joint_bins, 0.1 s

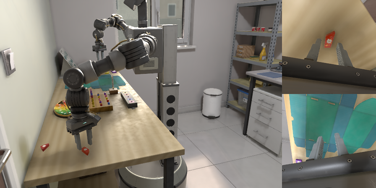R joints 141 63 -131 135 -80 19 -149, 364 -409 214, 0 0 -100, 83 56 0, 29. L joints 104 77 -123 84 -71 5 45, 402 644 39, 0 0 -100, 79 62 0, 40. Torso joints 702. Base. Camera 261 1428 515, -12 -94 -33, -99 14 -3

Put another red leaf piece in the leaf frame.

128 128 128 128 128 128 128 68 125 127 128 127 131 128 129 92 128 128 128 128
